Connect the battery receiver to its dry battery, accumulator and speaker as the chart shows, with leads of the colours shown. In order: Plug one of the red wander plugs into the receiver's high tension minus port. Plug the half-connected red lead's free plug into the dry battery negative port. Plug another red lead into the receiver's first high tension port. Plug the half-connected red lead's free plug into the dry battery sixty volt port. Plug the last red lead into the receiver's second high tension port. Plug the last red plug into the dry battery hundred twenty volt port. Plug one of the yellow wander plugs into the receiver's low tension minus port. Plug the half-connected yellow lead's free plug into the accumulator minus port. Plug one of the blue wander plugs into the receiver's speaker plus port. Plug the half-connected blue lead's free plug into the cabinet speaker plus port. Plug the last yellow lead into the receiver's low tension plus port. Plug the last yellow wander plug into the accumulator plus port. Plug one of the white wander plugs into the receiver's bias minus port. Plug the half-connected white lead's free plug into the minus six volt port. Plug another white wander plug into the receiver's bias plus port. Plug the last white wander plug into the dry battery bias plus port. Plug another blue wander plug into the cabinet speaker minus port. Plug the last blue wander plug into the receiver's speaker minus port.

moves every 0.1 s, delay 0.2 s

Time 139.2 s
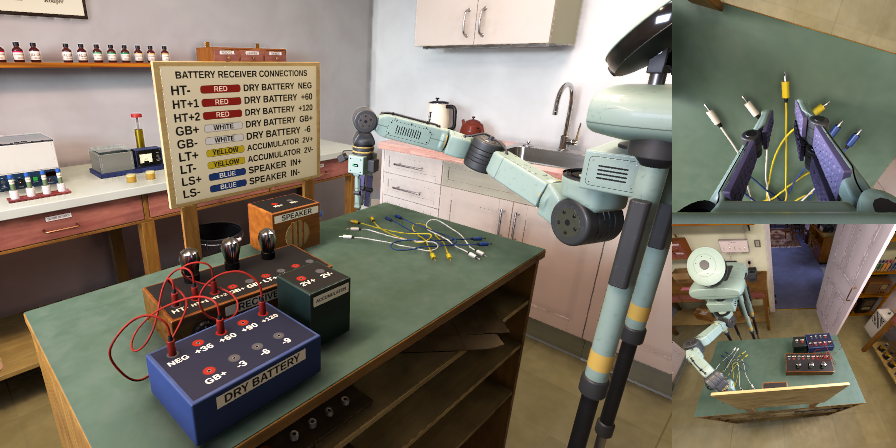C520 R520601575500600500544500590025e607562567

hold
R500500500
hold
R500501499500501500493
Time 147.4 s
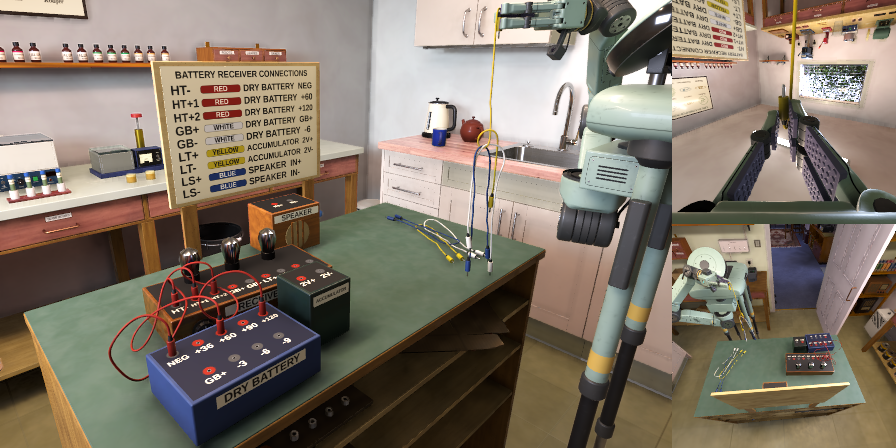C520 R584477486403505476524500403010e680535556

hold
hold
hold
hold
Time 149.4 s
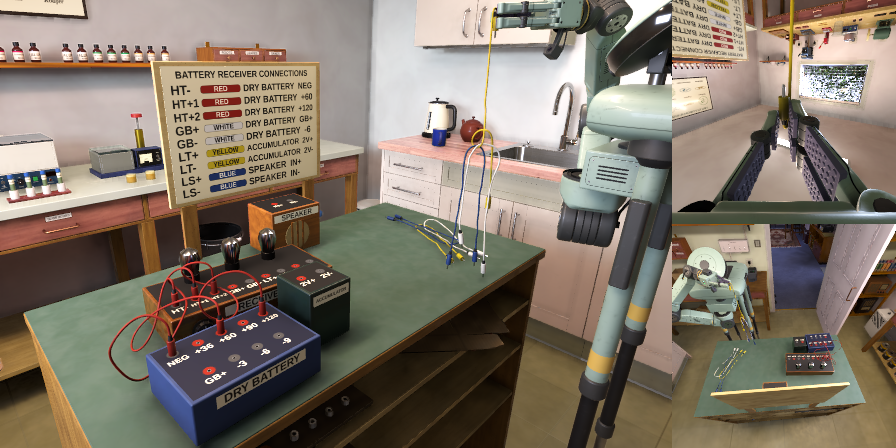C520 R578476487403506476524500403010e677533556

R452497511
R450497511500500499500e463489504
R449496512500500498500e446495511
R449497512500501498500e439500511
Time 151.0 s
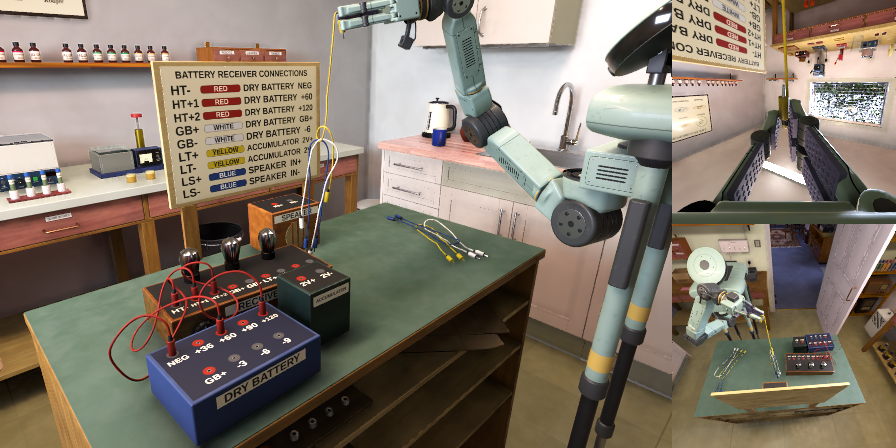C520 R505479503405520478523500403010e602540555

R513527500501500496500
R520523499501500496500
R527519499501500496500
R533516498501499495500
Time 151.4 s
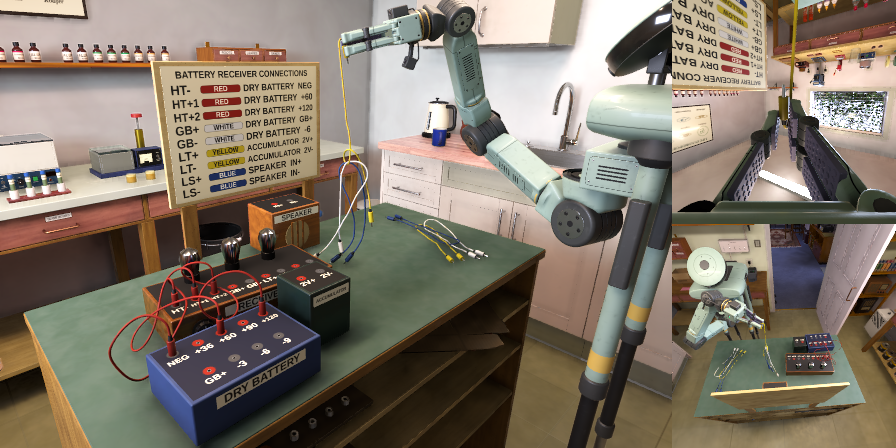C520 R510491503406525478523500403010e606546560

R535515499501499495500
R536514499501500496500e521502510
R537513499501500496500
R537513499501500495500
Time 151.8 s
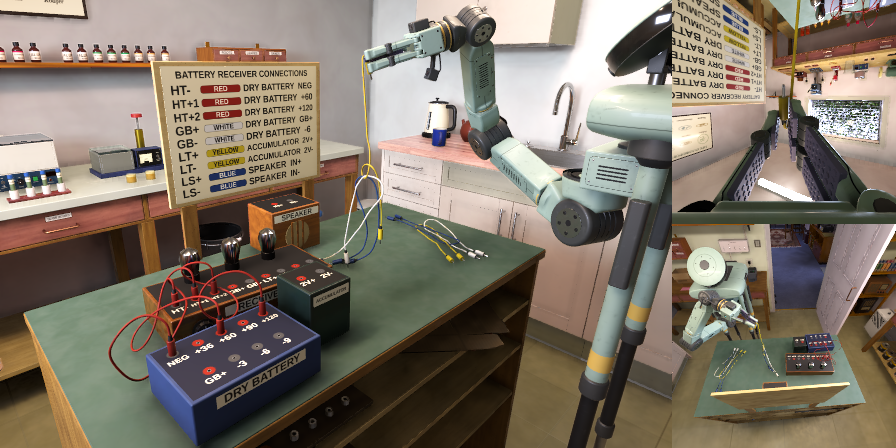C520 R524499502408531478523500403010e614549565

R537514498501500495500
R537514498501500496500
R536512499501499496500
R533511499500499496500
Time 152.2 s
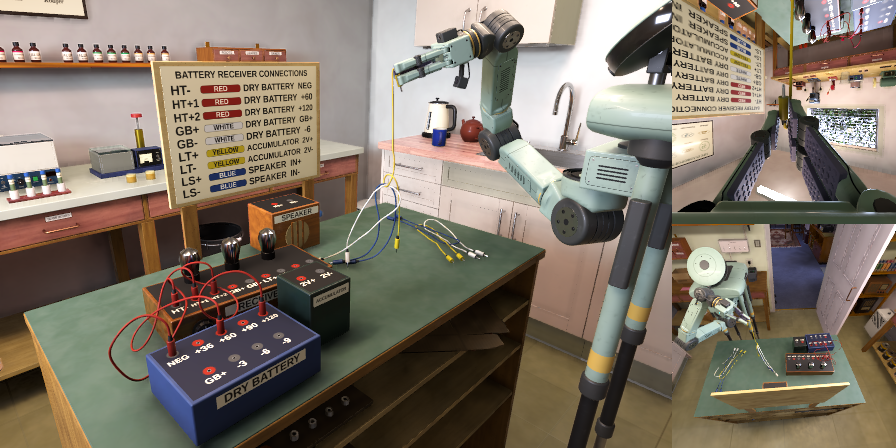C520 R543505502409537479523501403010e621551569

R528510499500500496500
R520508499
R512504499501500498500
R506502500
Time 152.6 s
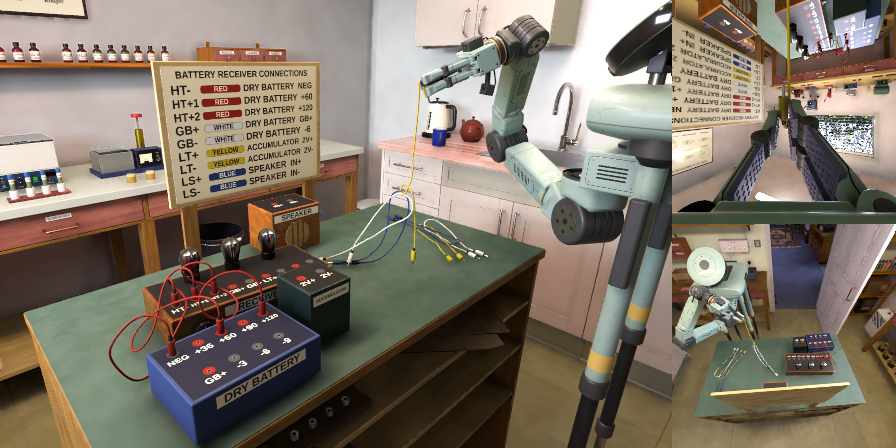C520 R555510501411541479523500403010e627553571

hold
hold
hold
R501502500
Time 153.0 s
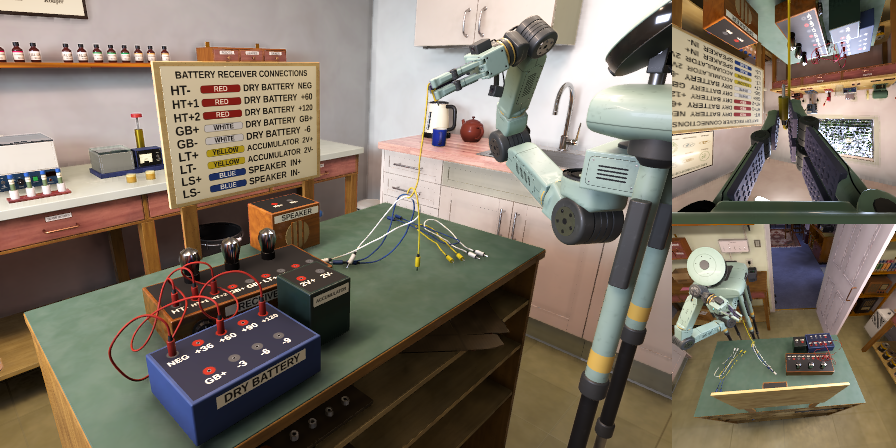C520 R557510501412542479523500403010e627553571

R502506500500500499500
R505512501500500498500
R507517501500500498500e508509504
R511519503500500497500
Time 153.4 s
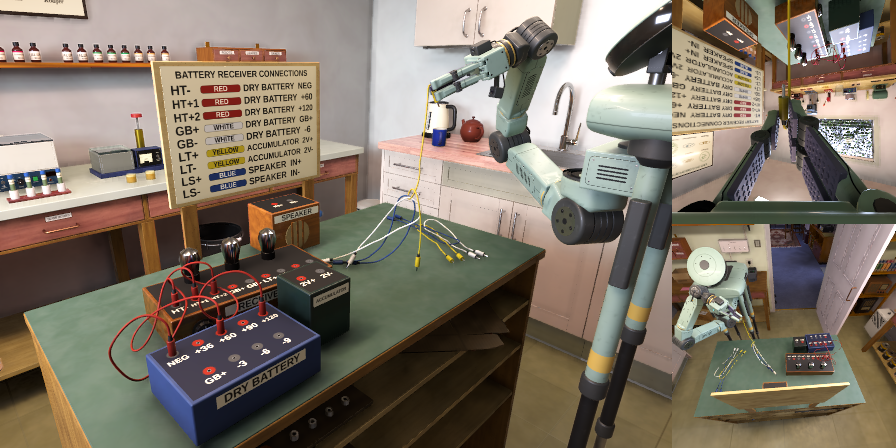C520 R557512501412543479523500403010e628554572

R514519506501499497500
R519515509501499497500
R523511512
R527508515501500498500
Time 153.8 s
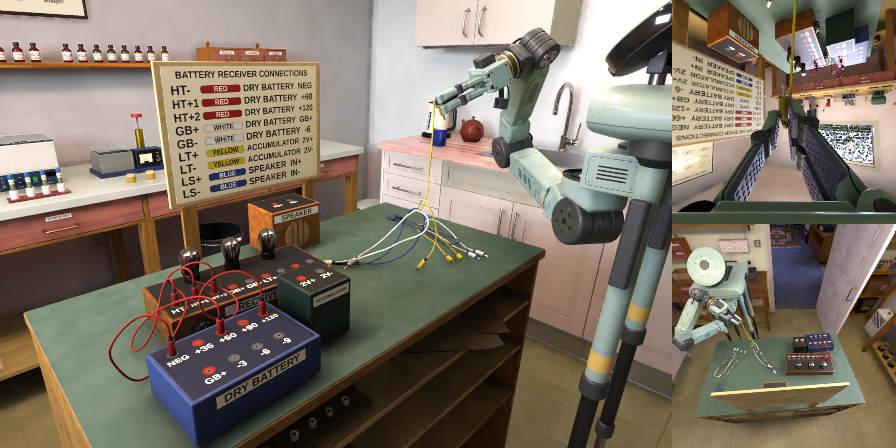C520 R563520503414546479523500403010e632560574

R528507517501500498500
R526506515500500498500
R522504513500500498500
R516502510e517504501
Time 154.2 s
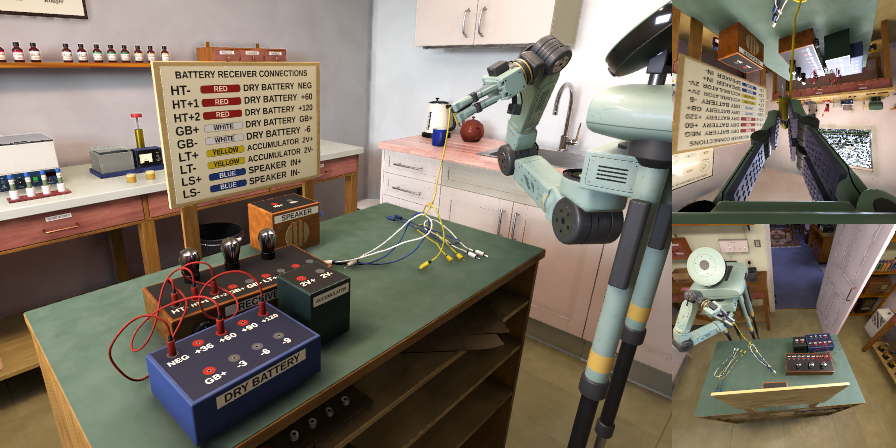C520 R576524511415548479524500403010e639567576

R510502506e518501500
R505501503
hold
hold
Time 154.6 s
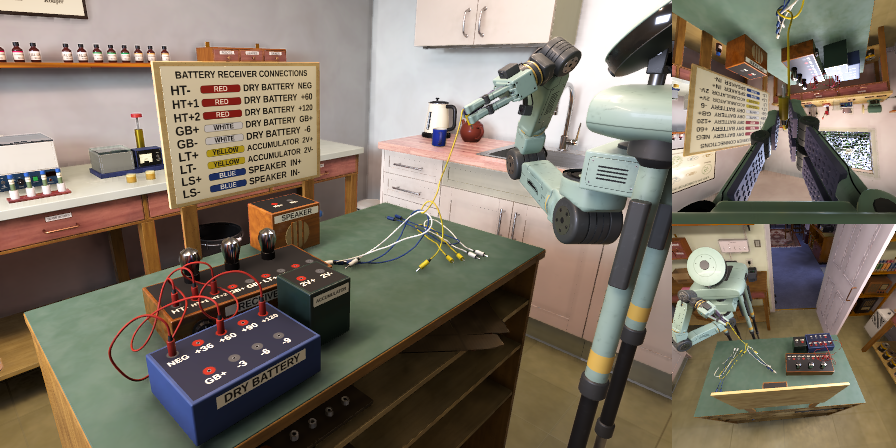C520 R581525514416550480524500403010e645569577

hold
hold
R501503500501501497500
R502508499501502495500
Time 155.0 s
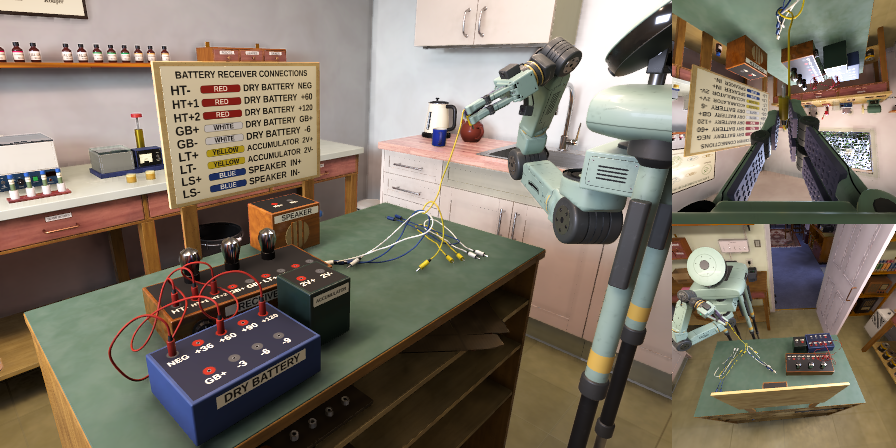C520 R581525514416550480524500403010e645569577

R504516499502503491500e516489497
R505523498503504486500e528484496
R506527498503505483500e535477492
R507530498503505482500e528478491
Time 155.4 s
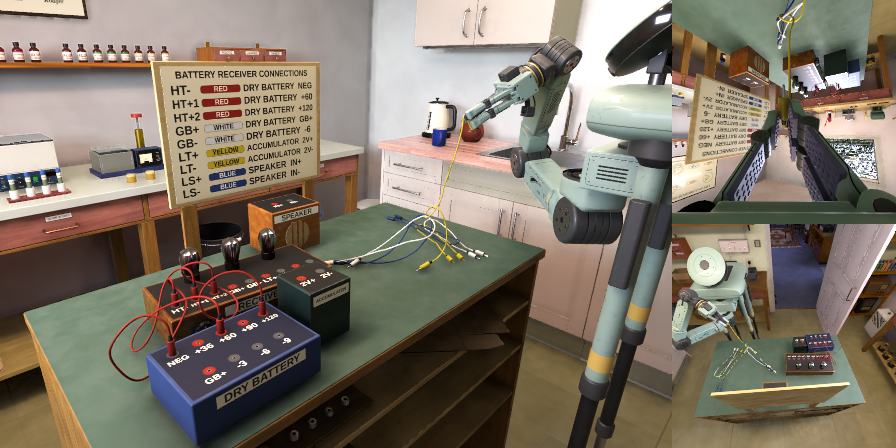C520 R582530513421559484520500402010e652564575

R507532498502505481500e520479491
R507534498502506480500e521475488
R507533496502508480500e517472487
R508533494501511481500
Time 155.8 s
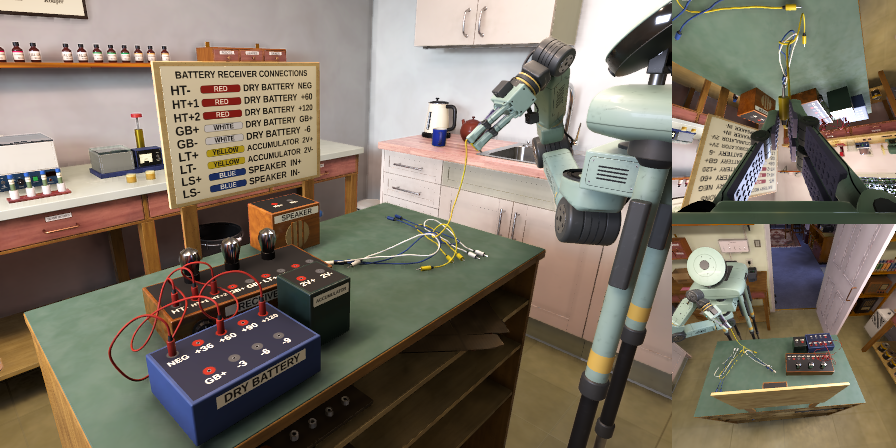C520 R585546512443582494511500401010e663554571

R509533491500515482500
R510533488498519484500e498476488
R510532486497523485500e498475487
R510532485496525486500e498474486
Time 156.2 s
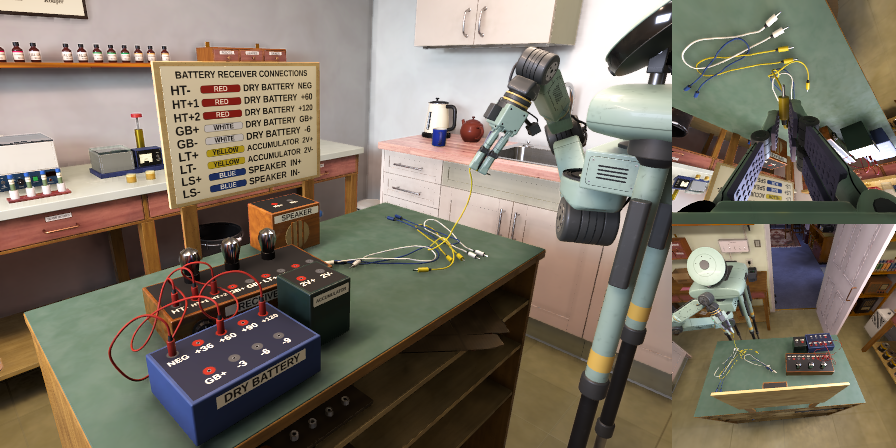C520 R588559509464593503492500400010e665542566

R509533484495526487500e487483493
R506532483495526489500e473496503
R500532481494527491500e466499505
R494530479495526494500e467497503
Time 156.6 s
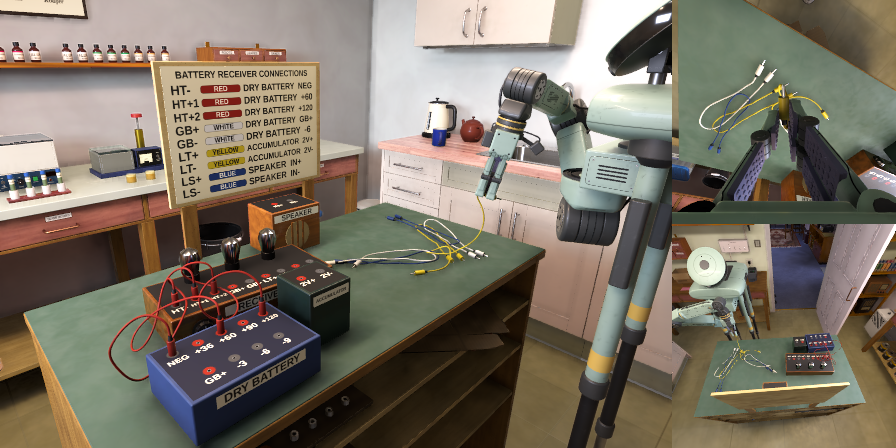C520 R593573502486599507455500411010e659535563

R490530476496526496500e465495500
R488529476497526498500e464497499
R486529476497525499500e461499499
R484528477497523499500e460502499
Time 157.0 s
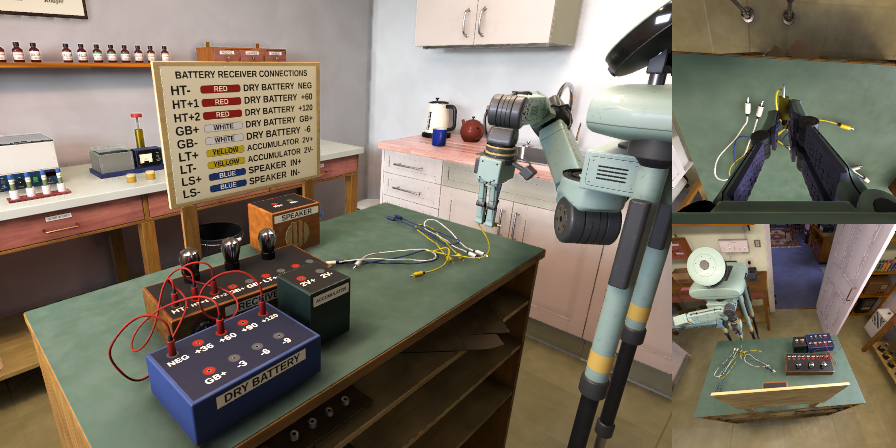C520 R590587493498600504424501435010e643533563

R482526477497520500500e457506498
R479524478498517501500e455511497
R478523479499514501500e453515496
R478521481499511501500e454519495
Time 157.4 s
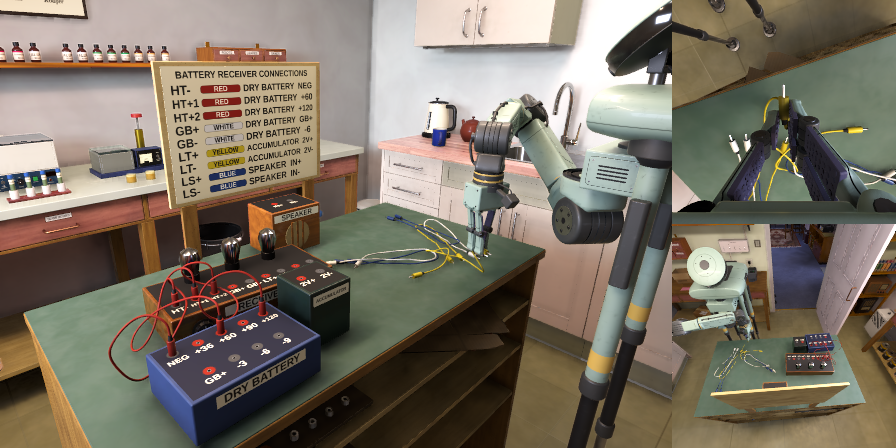C520 R583599483500600501407501464010e623534561

R479519482499510501500e457523495
R481517484499509501500e461526495
R487512489500506501500e472522496
R492507493500504501500e483515497
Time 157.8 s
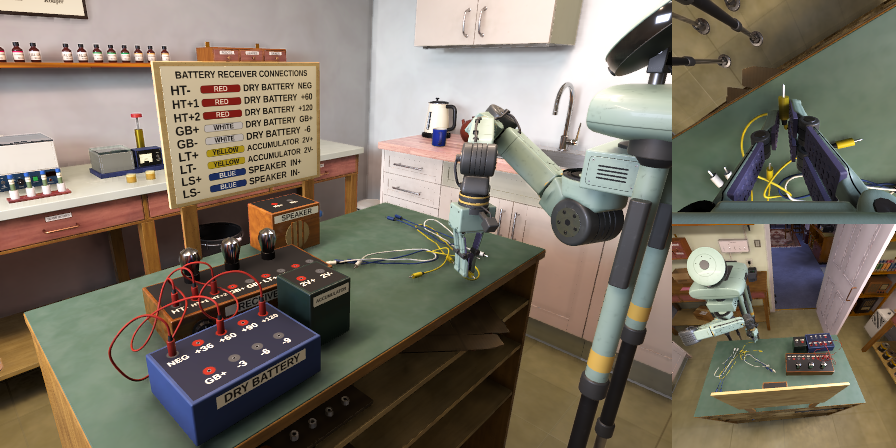C520 R573609474501600500402501482010e604544558

R496503497
hold
hold
R500502500
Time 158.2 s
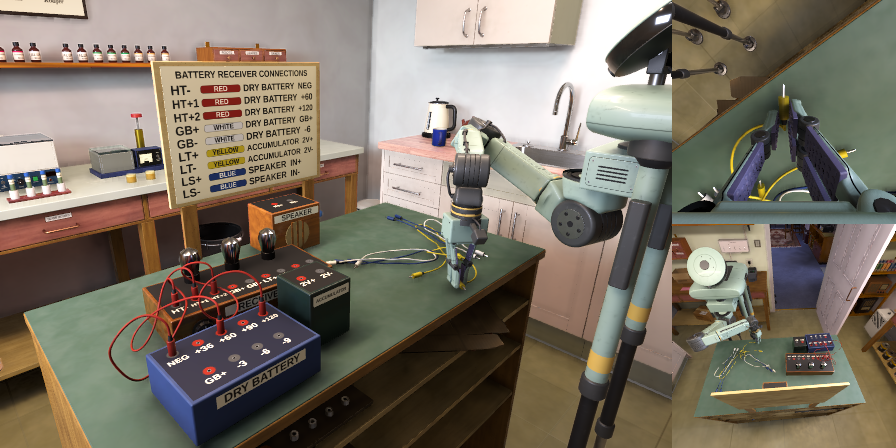C520 R571611472500600500401500486010e600547558

R500504500500500500515
hold
hold
hold
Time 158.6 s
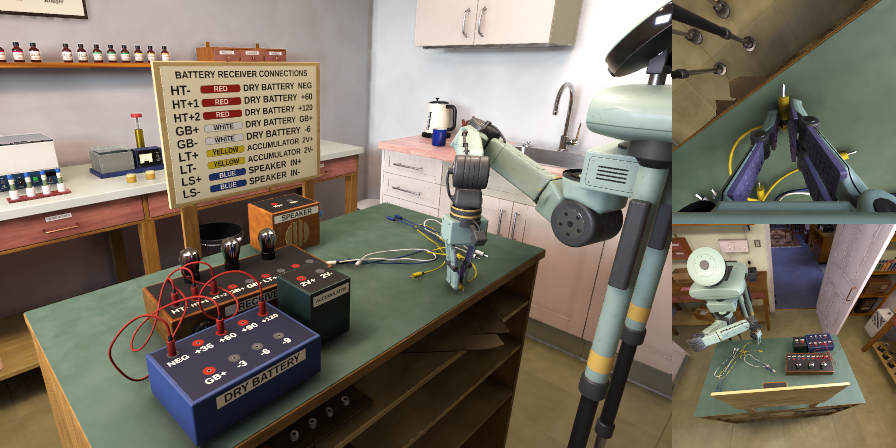C520 R571612472500600500401500486015e600548558

hold
hold
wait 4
R500497500500499500500
R499494501500498500500
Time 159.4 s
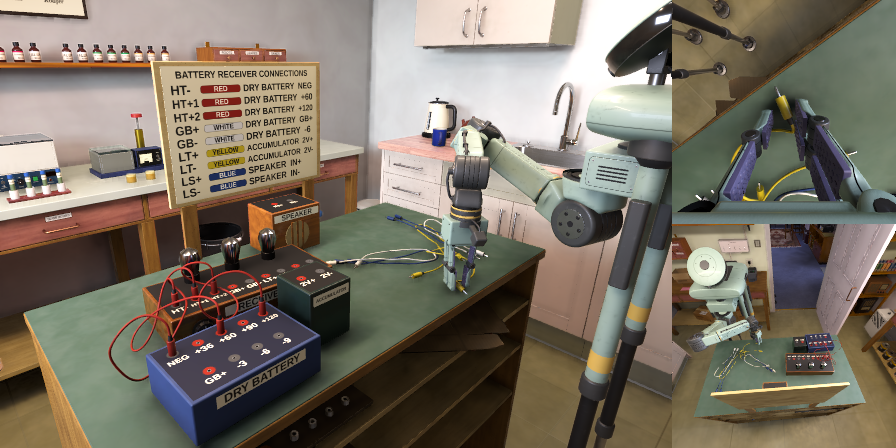C520 R571612472500600500401500486025e600548558

R499490502500497500500
R498486502500495500500
R497484502500489500500
R496484503500482500500
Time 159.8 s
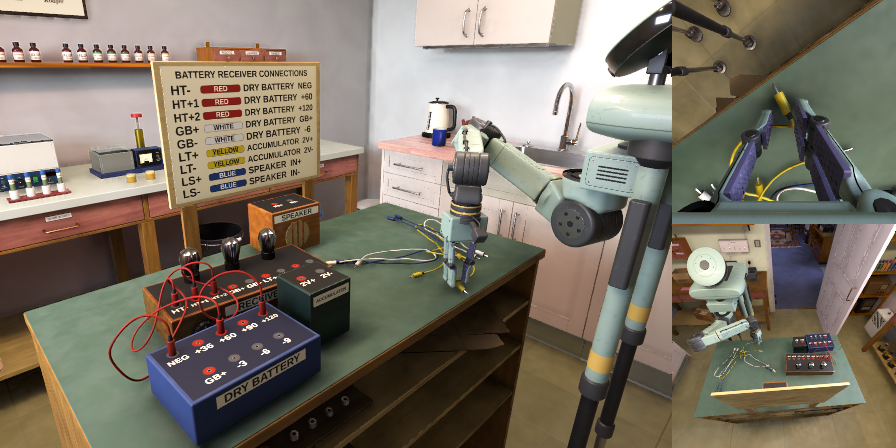C520 R570609473500600500402500482025e601547558

R496486504500471500500
R496491504500461500500
R495494505501452500500
R494495505501445500500e491517501
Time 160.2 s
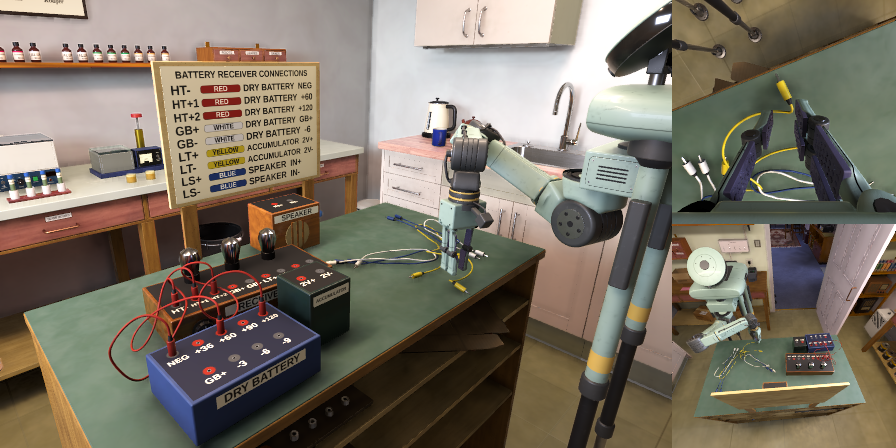C520 R568602474499600499418499442025e598553559

R494496505500443500500e496510501
R494496505500444500500e499505501
R494496505501444500500e498504500
R494496505501443500500e501499501
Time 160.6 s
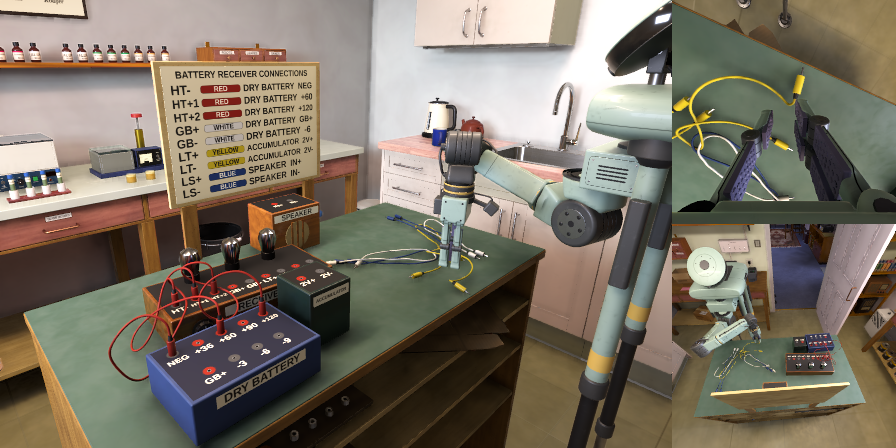C520 R566600477500600499490499401025e596559560

R494496505500443500500e505493501
R495496505500443500500e505493501
R495495505500442500500e502498501
R494495505500442501500e502499501
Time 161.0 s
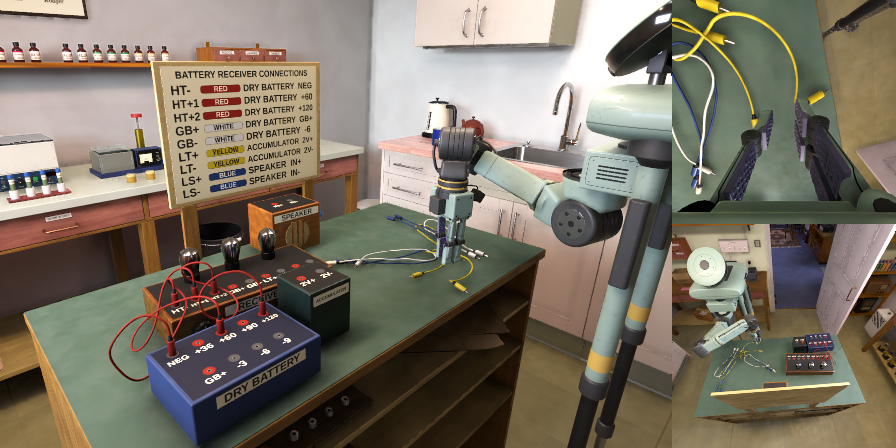C520 R563598479501600500560499420025e597558560

R494496506500442501500e504496501
R494497506500442500500e502499501
R494497505500443500500e505492500
R494498505500444500500e505492500
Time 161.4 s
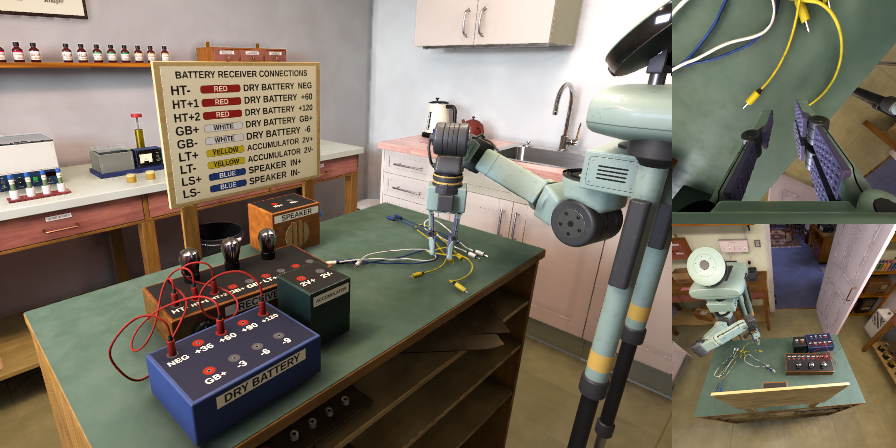C520 R561596481500600500600500506025e598558561

R494500505500445501500e504495500
R494503505500447501500e504496501
R494504505500447500500e501501501
R494505505500448500500e502501501
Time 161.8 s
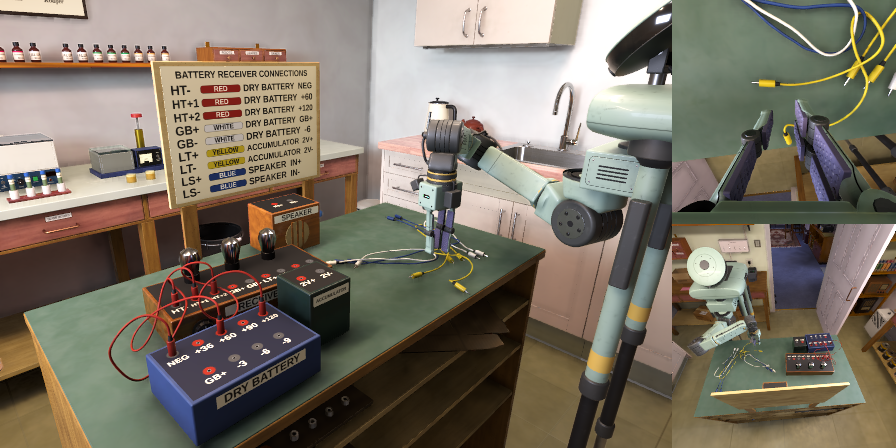C520 R558596483500600500562500578025e600555561

R493506505500449501500e499508502
R494505505500450501500e500504501
R495505504500455500500e500503501
R495504505501461500500e496511501
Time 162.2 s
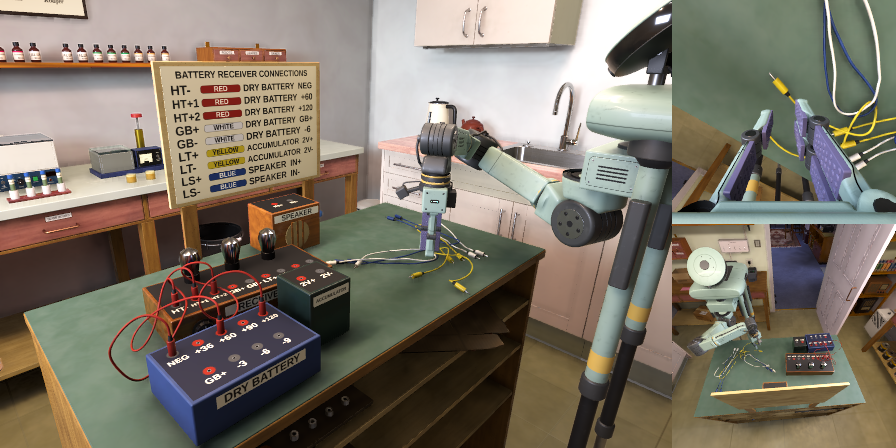C520 R555598485500600500499500600025e600557562

R496503503500471500500e494514501
R498502501500482500500e497509501
R499501501500491500500
R499500500500497500500
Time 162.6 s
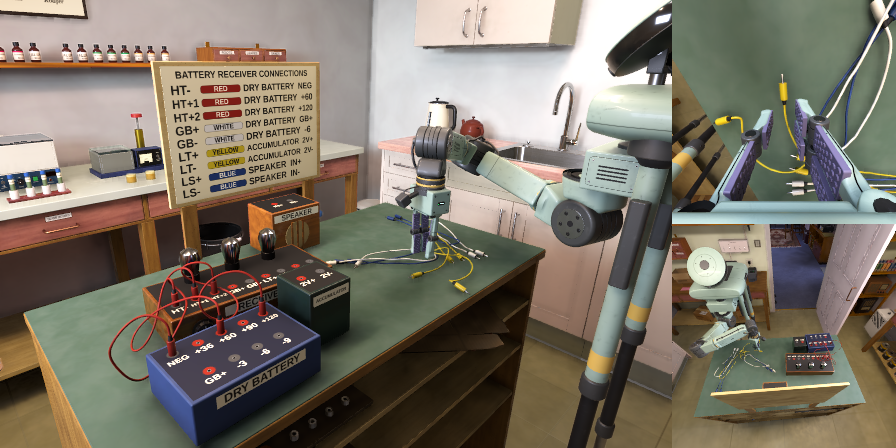C520 R553600487500600500447500585025e598561562

hold
hold
R500513499500503501492
R499527499500505501500
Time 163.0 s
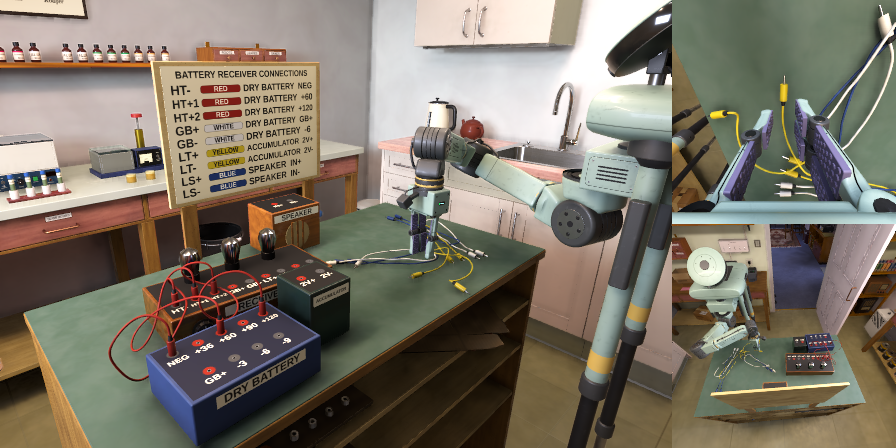C520 R553600487500600500445500584025e598562562

R499531499e500513503
R500526499e500510502
R500516500
R500508500
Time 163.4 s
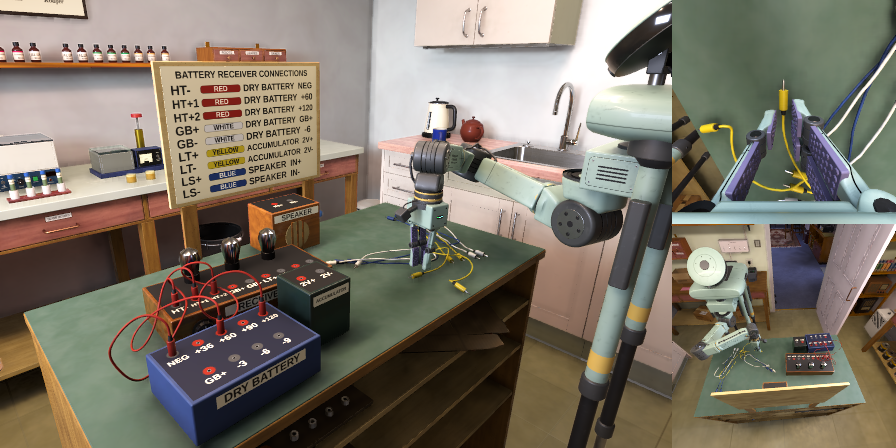C520 R553612486500600500449500586017e598567563

R500502500
hold
R500500501500500500483
hold
